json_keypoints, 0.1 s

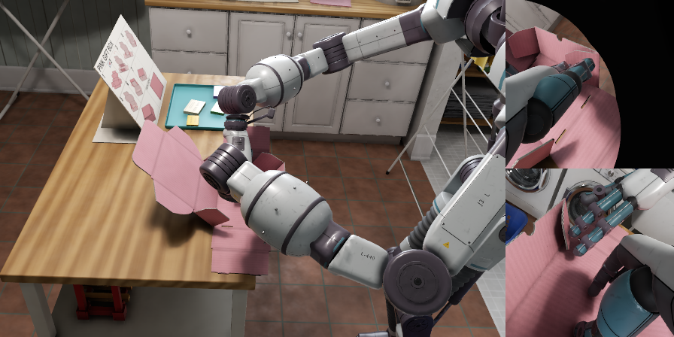R 617 -38 863, -1 0 -100, 2 100 0, 24, tips 21 28 153, 22 91 155, 9 54 93. L 613 164 882, 11 20 -97, 44 87 23, 35, tips 73 -128 91, 38 -177 119, 5 -190 125. Base. Camera 646 1052 1772, -4 -79 -61, -100 1 6
{"right": {"points": [617.6, -38.4, 983.3, 616.2, -59.9, 863.2, 617.3, -15.7, 863.4], "thumb": [21.4, 28.0, 153.3], "index": [21.9, 90.6, 154.7], "middle": [8.8, 54.5, 93.1]}, "left": {"points": [600.0, 139.2, 998.7, 624.9, 187.4, 888.2, 600.4, 139.8, 875.6], "thumb": [73.2, -128.1, 91.3], "index": [37.7, -176.7, 119.2], "middle": [5.1, -190.2, 124.7]}, "base": [0.0, 0.0, 0.000]}

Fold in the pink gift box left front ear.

{"right": {"points": [618.2, -37.6, 968.4, 616.9, -62.2, 848.4, 618.3, -12.6, 848.5], "thumb": [20.4, 25.0, 153.3], "index": [20.1, 97.0, 155.4], "middle": [8.8, 54.5, 93.2]}, "left": {"points": [599.0, 189.5, 1000.9, 614.3, 234.6, 887.4, 597.3, 183.9, 878.0], "thumb": [72.8, -128.6, 91.5], "index": [37.5, -177.7, 118.8], "middle": [5.3, -189.7, 125.2]}, "base": [0.0, -0.2, 0.000]}
